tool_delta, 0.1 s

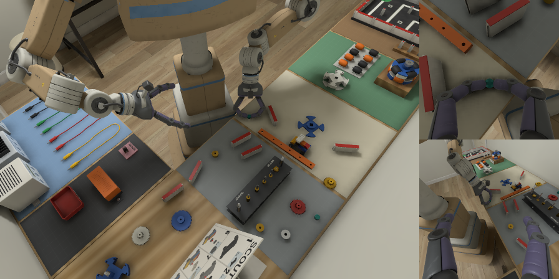R -145 626 506, 75 55 36, 33 16 -93, 126, tips 0 -74 146, 0 74 147. L 88 865 618, -2 87 -49, -100 0 4, 11, tips 0 15 129, 0 -13 130. Base. Camera 865, -7 85 52, 100 8 0

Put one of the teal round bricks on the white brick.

R500500500 L503499496500500500489t500494498i500509496 B500500500
